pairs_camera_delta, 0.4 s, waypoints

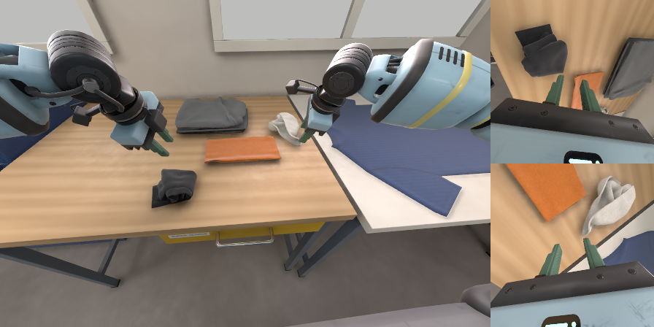R 181 -97 502, -5 37 93, 24 -90 37, 42. L -203 -46 417, 9 41 91, 7 -91 41, 32. Base. Head -6 46. Camera 1211, 0 -70 -72

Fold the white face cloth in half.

R: position x=+13 y=-5 z=+37 rotation rx=-4.0 ry=+7.0 rz=+20.2 grip=+3 | L: position x=+0 y=+0 z=+0 | head pan=+0.1 tilt=-0.1
